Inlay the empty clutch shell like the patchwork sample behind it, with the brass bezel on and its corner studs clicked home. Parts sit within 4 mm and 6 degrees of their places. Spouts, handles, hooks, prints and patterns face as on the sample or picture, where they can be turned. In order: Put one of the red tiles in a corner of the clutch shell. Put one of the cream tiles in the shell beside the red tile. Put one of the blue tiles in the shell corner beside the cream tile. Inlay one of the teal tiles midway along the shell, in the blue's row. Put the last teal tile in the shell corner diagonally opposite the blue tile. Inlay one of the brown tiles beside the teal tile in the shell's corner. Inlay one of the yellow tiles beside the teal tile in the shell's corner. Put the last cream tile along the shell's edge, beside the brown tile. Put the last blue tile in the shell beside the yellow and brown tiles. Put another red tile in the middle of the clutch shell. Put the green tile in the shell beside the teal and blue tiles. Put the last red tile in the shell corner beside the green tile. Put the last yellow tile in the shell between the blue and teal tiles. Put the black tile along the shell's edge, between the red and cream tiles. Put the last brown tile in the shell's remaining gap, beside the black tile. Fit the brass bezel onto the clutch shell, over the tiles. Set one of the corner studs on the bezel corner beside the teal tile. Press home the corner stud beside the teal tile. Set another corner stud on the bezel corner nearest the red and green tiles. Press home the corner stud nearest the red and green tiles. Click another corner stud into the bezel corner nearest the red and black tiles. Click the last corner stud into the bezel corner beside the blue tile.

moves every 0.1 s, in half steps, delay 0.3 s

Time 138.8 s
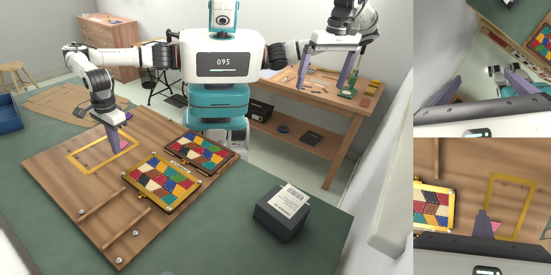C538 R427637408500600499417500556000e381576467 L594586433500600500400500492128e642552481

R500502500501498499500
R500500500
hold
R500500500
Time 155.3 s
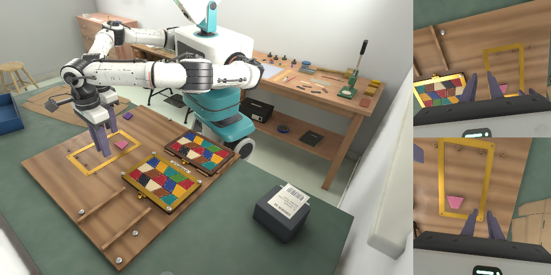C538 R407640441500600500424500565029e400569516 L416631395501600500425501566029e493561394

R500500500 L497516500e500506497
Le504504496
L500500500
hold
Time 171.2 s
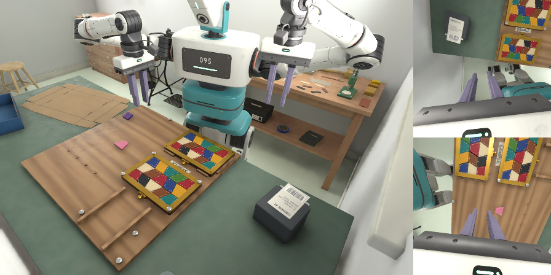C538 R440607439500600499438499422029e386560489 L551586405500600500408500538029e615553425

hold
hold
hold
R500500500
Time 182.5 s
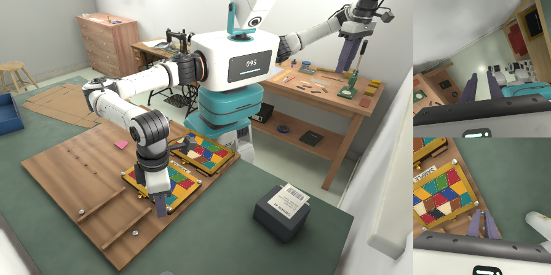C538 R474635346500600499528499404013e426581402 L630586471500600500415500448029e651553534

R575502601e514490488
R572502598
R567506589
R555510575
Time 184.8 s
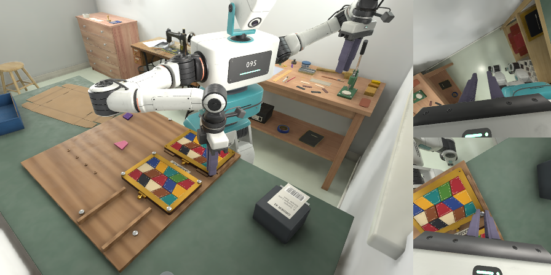C538 R506641387500600500528500404013e431580397 L630586471500600500415500448029e651553534

hold
R499506501
R499502501500500500510
R500500500500500500509
hold
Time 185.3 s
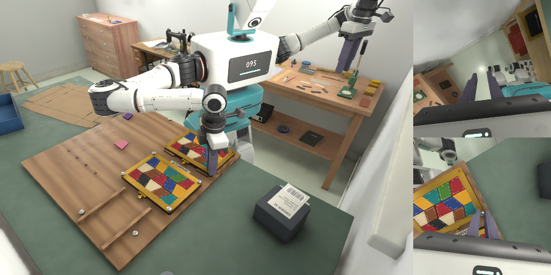C538 R506641387500600500528500404013e431580397 L630586471500600500415500448029e651553534

hold
R500498500
R500488500
R500480500
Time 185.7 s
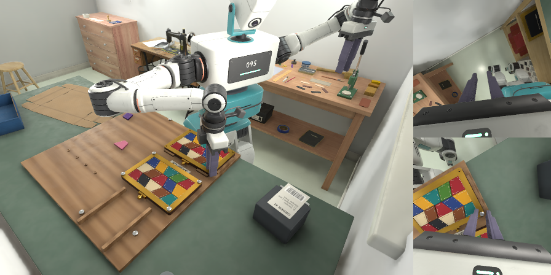C538 R506641387500600500528500404022e431581397 L630586471500600500415500448029e651553534

R500484500
R500492500
hold
hold
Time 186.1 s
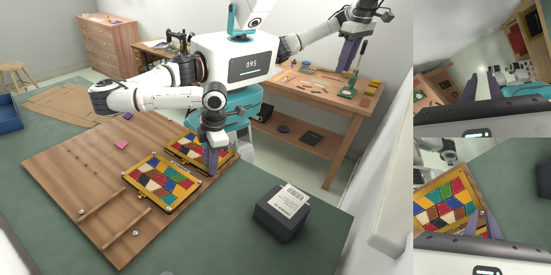C538 R506639387500600500528500404022e432580397 L630586471500600500415500448029e651553534

R500500500500500500478
hold
hold
hold
hold
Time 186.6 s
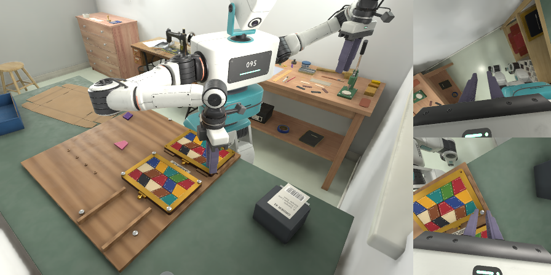C538 R506637387500600500528500404022e432580397 L630586471500600500415500448029e651553534

R500506500
R500510500
R500514500
R500514500
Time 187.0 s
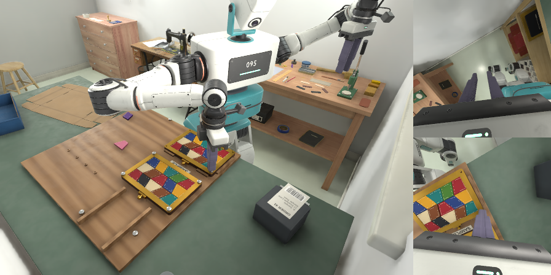C538 R506638387500600500528500404000e432580397 L630586471500600500415500448029e651553534

R499516501
R499522501
hold
hold
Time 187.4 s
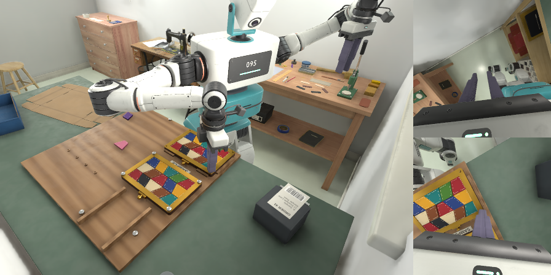C538 R506639387500600499528499404000e432580397 L630586471500600500415500448029e651553534

hold
R500514500
R500508500
R500502500
R500498500501500501524
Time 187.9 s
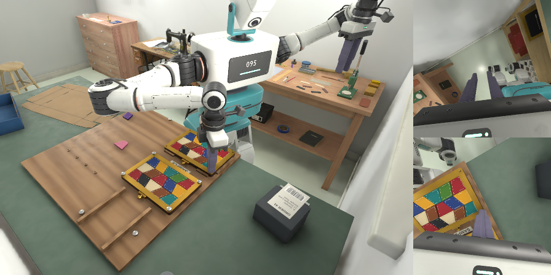C538 R506639387500600499528499404000e431580397 L630586471500600500415500448029e651553534

hold
hold
hold
hold
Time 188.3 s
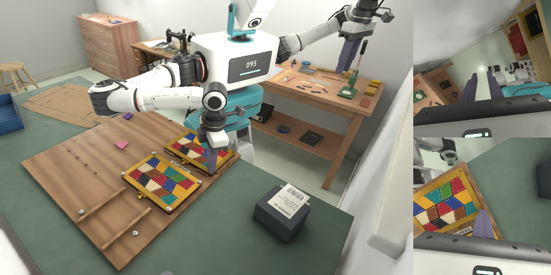C538 R505639387500600500528500404000e432580397 L630586471500600500415500448029e651553534

R500506500
R500512500500500500476
hold
hold
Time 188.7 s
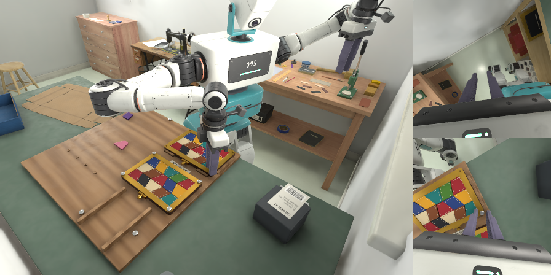C538 R506639387500600500528500404024e432580397 L630586471500600500415500448029e650553534

R500500500
hold
hold
hold
hold
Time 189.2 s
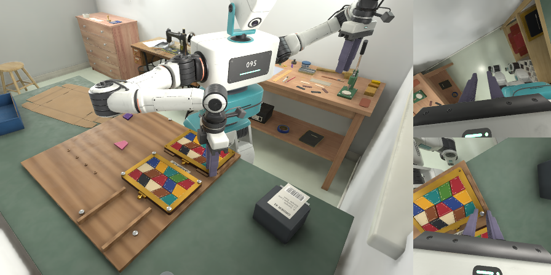C538 R505641387499600500528500404024e432581397 L630586471500600500415500448029e651553534

hold
R500498500
R500496500
hold
R500496500
hold
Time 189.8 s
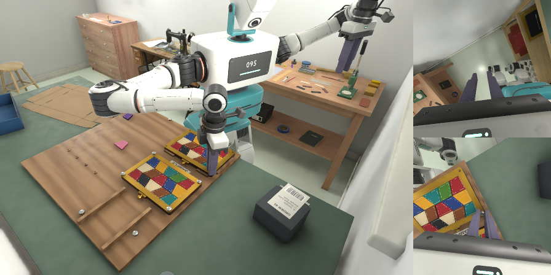C538 R505640387499600500528500404013e432581397 L630586471500600500415500448029e651553534

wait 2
R501500501500500500513
hold
R500500500
hold
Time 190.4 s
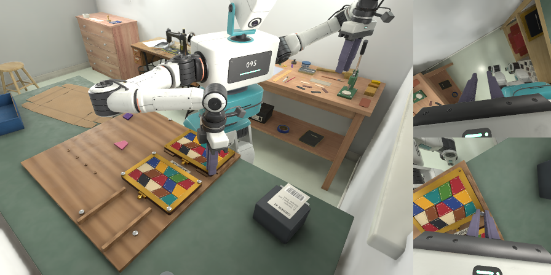C538 R505640387500600500528500404013e432581397 L630586471500600500415500448029e651553534

hold
hold
R493486493
R481472479500504500500
R458474454500516500503e471494522
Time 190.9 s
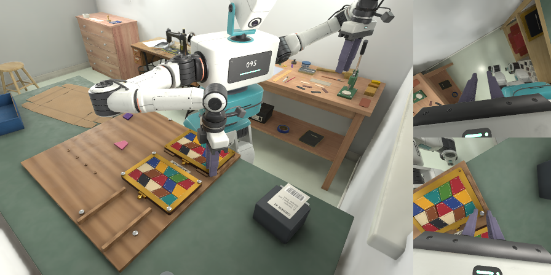C538 R506640387500600500528500404026e432581397 L630586471500600500415500448029e651553534

R438486429500526500500e464498529
R426494418500536500500
R424498415500542500500
R424500415500544500500
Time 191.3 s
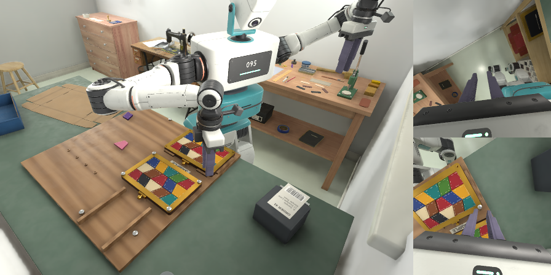C538 R501636382500600500523500403026e429580399 L630586471500600500415500448029e651553534

R425500416499546501500
R425500416499548501500
R426500415499548501500
R426502415499544501500
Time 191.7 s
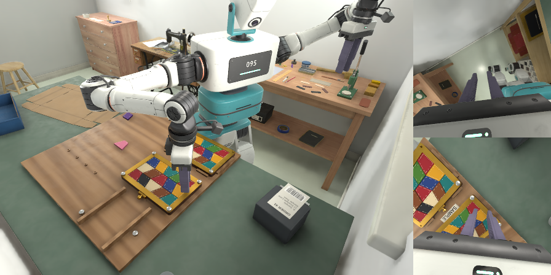C538 R482635362501600501490501401029e422581405 L630586471500600500415500448029e651553534

R428504416497538503500
R435510426497530503500
R448516439497522500500
R470522462e510496493
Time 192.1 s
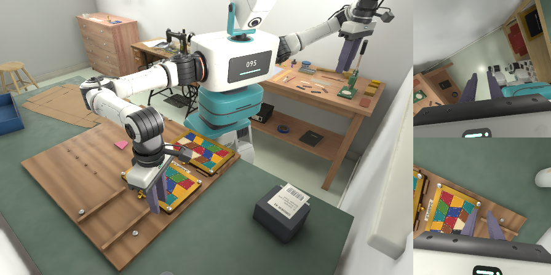C538 R467635347501600501460501408029e423582405 L630586471500600500415500448029e651553534

R488524483
R500514494499500501500
hold
R500500500499500501500
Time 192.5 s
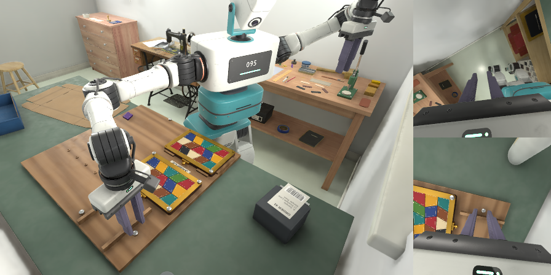C538 R455639334501600501445501417029e425581402 L629586471500600500415500448029e651553534

hold
hold
hold
R501510499
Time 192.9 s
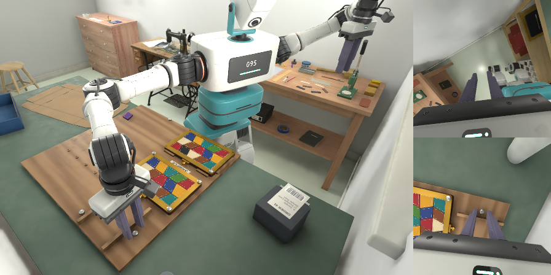C538 R455640333500600500445500417029e426581402 L630586471500600500415500448029e651553534

R500520500
R500522500
R500516500
R501508501
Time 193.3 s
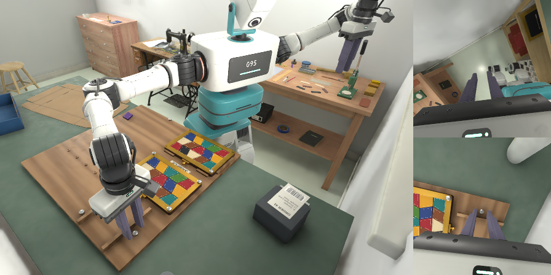C538 R455642333500600500445500417029e425582402 L630586471500600500415500448029e651553534

hold
hold
R500500500500500500471
hold
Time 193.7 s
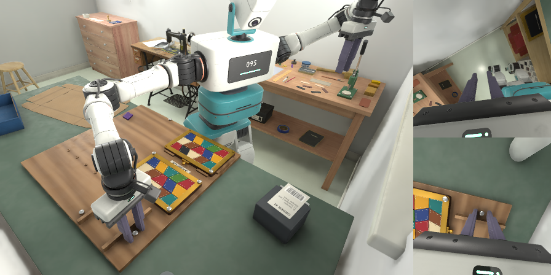C538 R455645334500600500445500417029e425582402 L630586471500600500415500448029e651553534

hold
hold
hold
hold
hold
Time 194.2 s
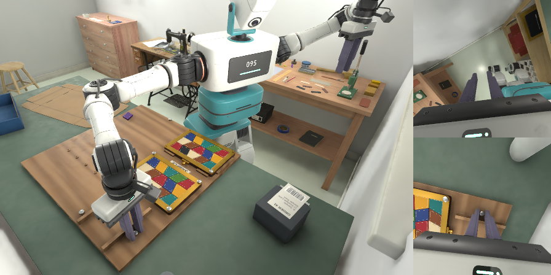C538 R455645334500600500445500417013e425582402 L630586471500600500415500448029e651553534

hold
R503478503
R510458513
R533452540
R559460568
R574476588
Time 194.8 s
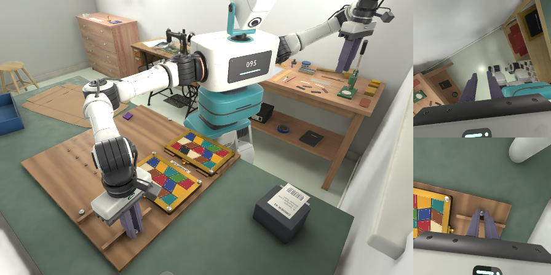C538 R456642334500600500445500417013e425582402 L629586471500600500415500448029e651553534

R581492595
R581500598
R581502598
R582502596
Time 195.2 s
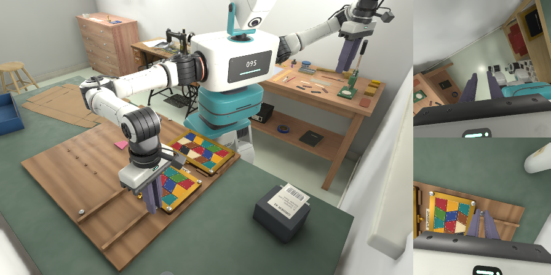C538 R469634349499600499445499416013e422581405 L630586471500600500415500448029e651553534

R584500598e518490484
R584500598e526488475
R584500598e540486467
R584502598e553488459
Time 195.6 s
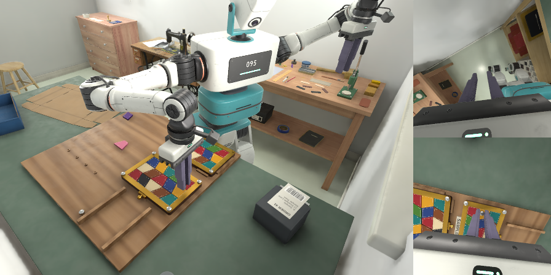C538 R490635372499600499445499416013e423581404 L629586471500600500415500448029e651553534

R584502598501500499500e561482457
R584502598
R582502596
R572506584
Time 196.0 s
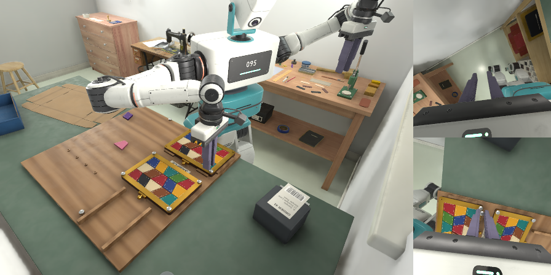C538 R506635390499600499445499416013e430579398 L630586471500600500415500448029e651553534

R559512568
R538518545
R517520522
R507514507
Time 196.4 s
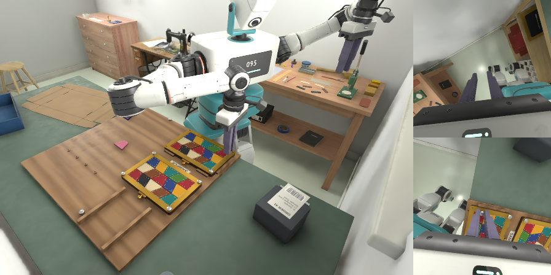C538 R523636410499600499445499416013e453574386 L630586471500600500415500448029e651553534

hold
hold
hold
hold
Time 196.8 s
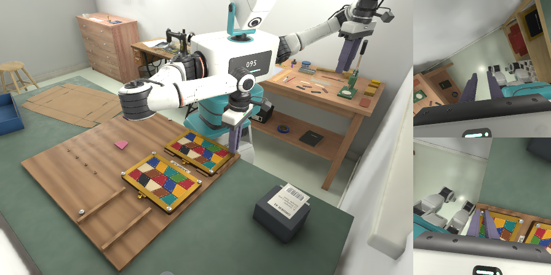C538 R526639413500600500445500416013e456575385 L629586471500600500415500448029e651553534

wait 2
R497502500
R494504500
R497506500
R500508500
R500508500
R500508500
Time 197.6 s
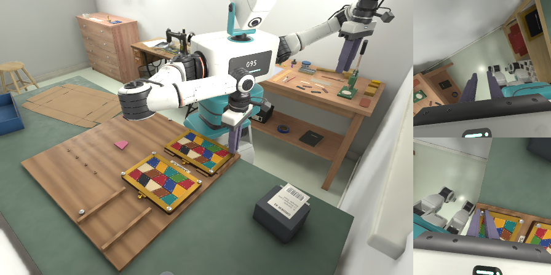C538 R525639413500600500445500417013e455576385 L630586471500600500415500448029e651553534

hold
hold
R500502500
R500498500
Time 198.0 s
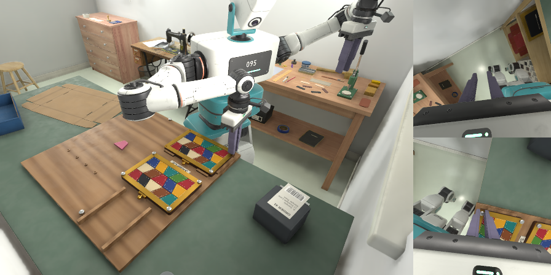C538 R525640413500600500445500417013e455576385 L629586471500600500415500448029e651553534

R501496501
R503494503
R503498503
hold
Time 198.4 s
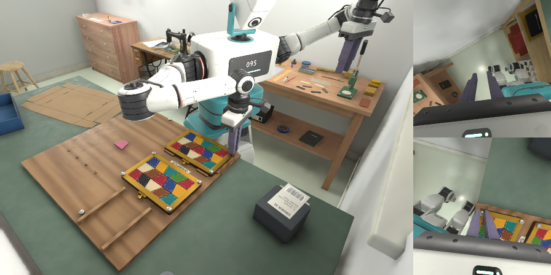C538 R525640413500600500445500417013e456576385 L630586471500600500415500448029e651553534

R500504500
R500506500e497498500
R500508500e501494501
R500506500e500498500
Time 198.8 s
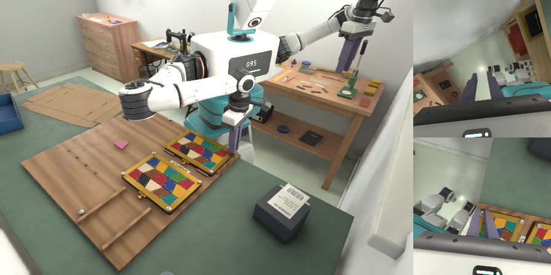C538 R526639413500600500445500417013e456576385 L630586471500600500415500448029e651553534

R500504500
hold
hold
R500502500
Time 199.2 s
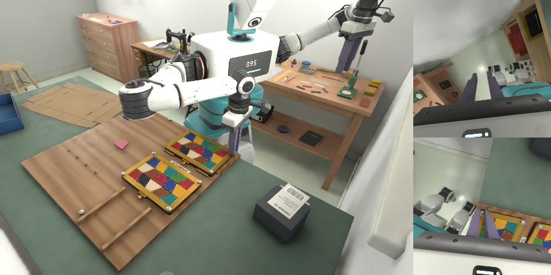C538 R526641413500600500445500416013e456575385 L629586471500600500415500448029e651553534

R500500500500500500510
R500500500500500500509
hold
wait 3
R500498500
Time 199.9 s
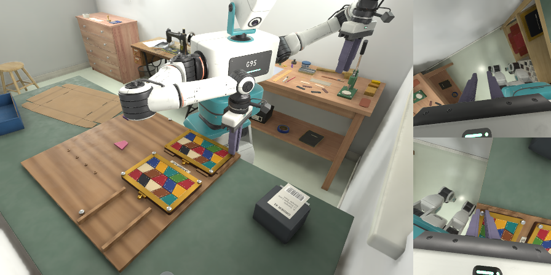C538 R526641413500600500445500416023e456575385 L630586471500600500415500448029e651553534

R500488500
R500480500
R500484500
hold
hold
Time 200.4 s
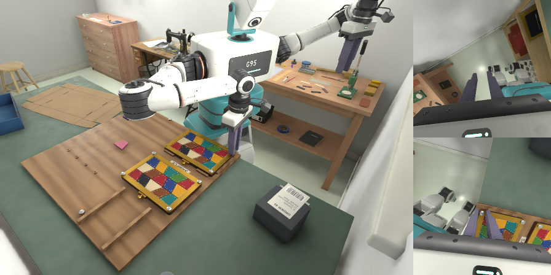C538 R526640413500600500445500417022e456575385 L630586471500600500415500448029e651553534

R501500499500500500478
hold
R500500500
hold
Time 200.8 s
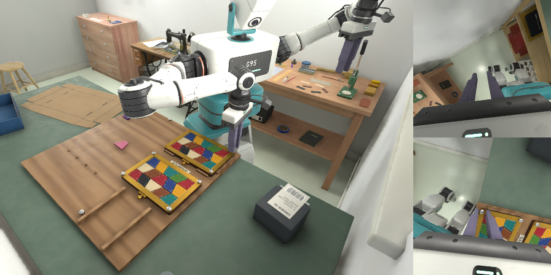C538 R526638413500600500445500416022e456574385 L630586471500600500415500448029e651553534

hold
hold
hold
R500504500
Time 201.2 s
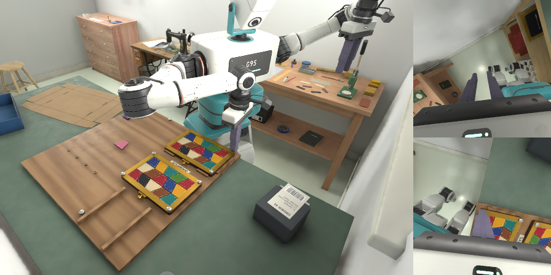C538 R526638413500600500445500416000e456574385 L630586471500600500415500448029e651553534

R500510500
R500514500
R500514500
R500516500
R500520500
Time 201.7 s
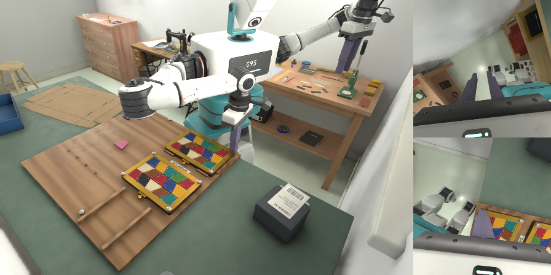C538 R526639413500600500445500416000e456574385 L630586471500600500415500448029e651553534

R500520500
hold
hold
R500514500
R500506500
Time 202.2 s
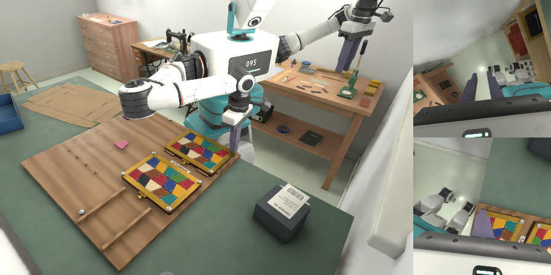C538 R526639413500600499445500417000e456575385 L629586471500600500415500448029e651553534

R500502500
R500498500500500500524
hold
hold
hold
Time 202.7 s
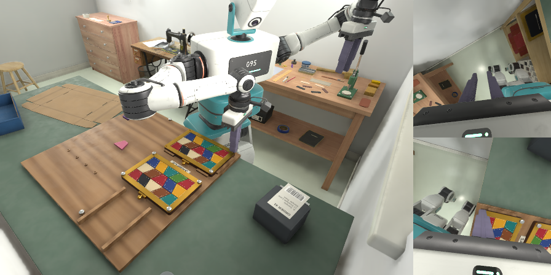C538 R526639413500600500445500416000e456575385 L630586471500600500415500448029e651553534

hold
hold
hold
R500506500
R500512500500500500476
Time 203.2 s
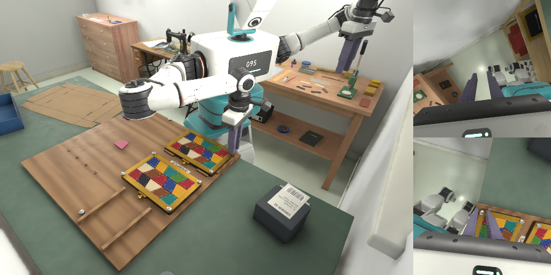C538 R526639413500600500445500417024e456575385 L630586471500600500415500448029e651553534

R500510500
hold
hold
hold
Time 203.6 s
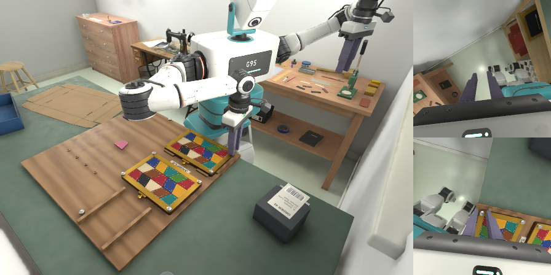C538 R526641413500600500445500417024e456575385 L630586471500600500415500448029e651553534

hold
hold
R500496500
R500492500
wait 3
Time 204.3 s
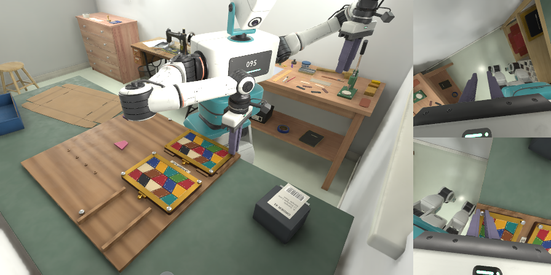C538 R526641413500600500445500417013e456576385 L630586471500600500415500448029e651553534

R500502500
R500504500
R500504500
R500502500500500500513
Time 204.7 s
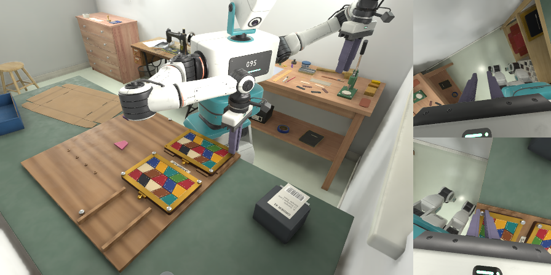C538 R526640413500600500445500417013e456575385 L630586471500600500415500448029e651553534

hold
hold
hold
hold
hold
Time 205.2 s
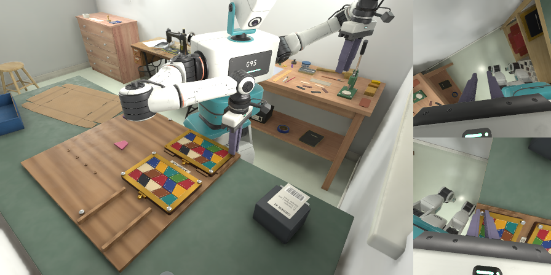C538 R526641413500600500445500417013e456576385 L630586471500600500415500448029e651553534

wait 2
R499484496
R496468487500500500503
R484464459500498500500
R473472433500496500500
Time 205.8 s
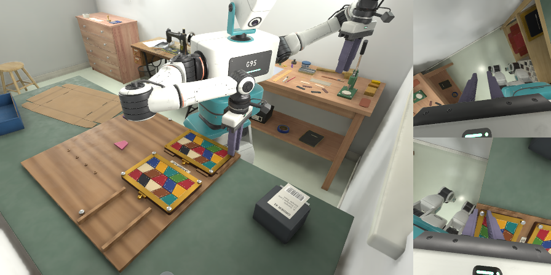C538 R526640413500600500445500417026e456575385 L630586471500600500415500448029e651553534

R470484427500494500500
R475494437
R482498455
R488500472
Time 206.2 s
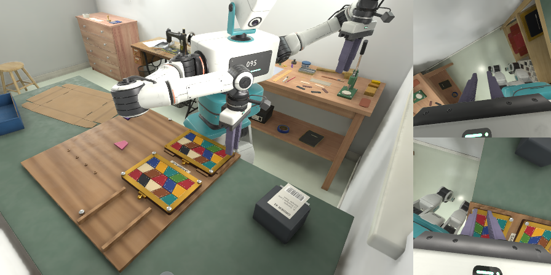C538 R522634405500600500446500416029e450575388 L630586471500600500415500448029e651553534

R494500486
R499500496500500500500
hold
hold
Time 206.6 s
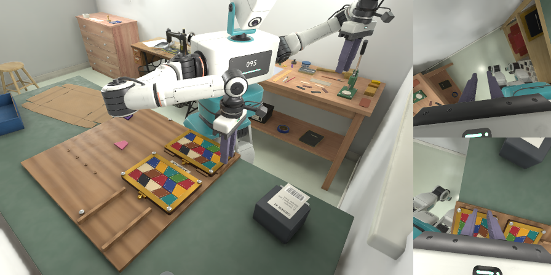C538 R518633394500600500448500415029e443576390 L630586471500600500415500448029e651553534

hold
B500500499
B500500492
B500500477
R497500500 L499500499 B500500461
B500500448
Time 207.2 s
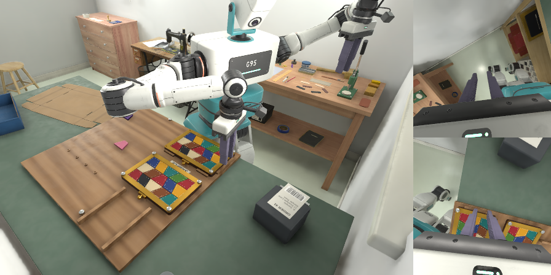C538 R517633394500600500447500415029e442576391 L629586470500600500415500448029e651553533

L499500499 B500500438
B500500432
L499500499 B500500431
B500500435
